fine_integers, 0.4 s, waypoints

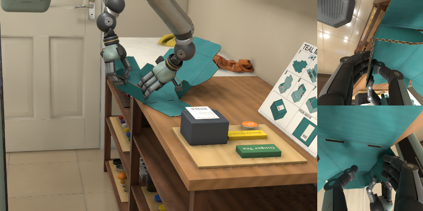R 489 -72 927, -38 52 -77, -80 -60 -1, 59, tips 0 -40 145, 23 38 147, 0 38 146, -23 35 147. L 393 18 936, 25 -22 -94, 92 37 15, 0, tips 0 10 144, 23 -3 145, 0 -5 145, -23 -7 146. Base. Camera 72 -1895 1489, 23 92 -32, 97 -22 5
48935,-7239,92743,-24093,12042,8651,5947,0,-3955,14511,2303,3782,14657,0,3762,14614,-2303,3506,14695,39266,1764,93594,15942,23074,-651,0,0,991,14369,2303,-283,14463,0,-518,14539,-2303,-729,14567,0,0,0

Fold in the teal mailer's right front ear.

51247,-7486,96592,-23837,12399,8626,6043,0,-3945,14514,2303,3807,14661,0,3827,14618,-2303,4022,14697,39442,1831,93541,15886,23151,-623,0,0,-923,13363,2303,517,13969,0,582,14023,-2303,931,13740,3,-14,2
